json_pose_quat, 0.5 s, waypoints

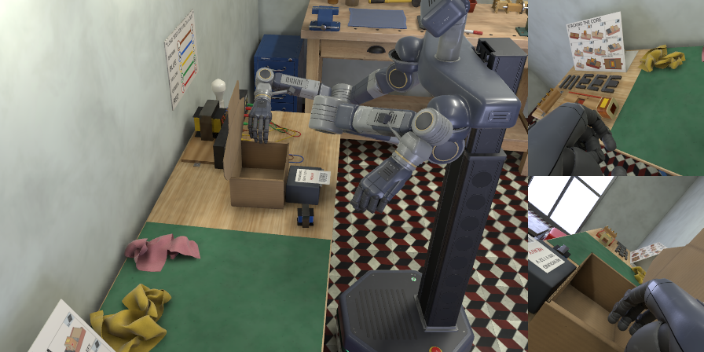R 548 -215 126, 3 41 -91, 8 91 41, 34, tips 15 22 125, 21 71 125, 4 71 126, -13 72 122, -28 74 110. L 303 421 323, 13 -17 -98, -79 -61 0, 10, tips 17 -29 107, 18 -65 108, 6 -44 74, -10 -40 66, -21 -39 60. Base. Camera 526 1391 1089, 1 -82 -57, -100 -1 -1
{"right": {"position": [0.548, -0.215, 0.126], "rotation": [0.004, 0.042, 0.977, 0.208], "gripper": 0.034, "thumb": [0.015, 0.022, 0.125], "index": [0.021, 0.071, 0.125], "middle": [0.004, 0.071, 0.126], "ring": [-0.013, 0.072, 0.122], "little": [-0.028, 0.074, 0.110]}, "left": {"position": [0.303, 0.421, 0.323], "rotation": [0.047, 0.893, -0.437, 0.097], "gripper": 0.010, "thumb": [0.017, -0.029, 0.107], "index": [0.018, -0.065, 0.108], "middle": [0.006, -0.044, 0.074], "ring": [-0.010, -0.040, 0.066], "little": [-0.021, -0.039, 0.060]}, "base": [0.000, 0.000, 0.000]}

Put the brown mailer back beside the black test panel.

{"right": {"position": [0.457, -0.288, 0.192], "rotation": [0.003, 0.043, 0.977, 0.209], "ring": [-0.013, 0.072, 0.121], "little": [-0.027, 0.073, 0.110]}}
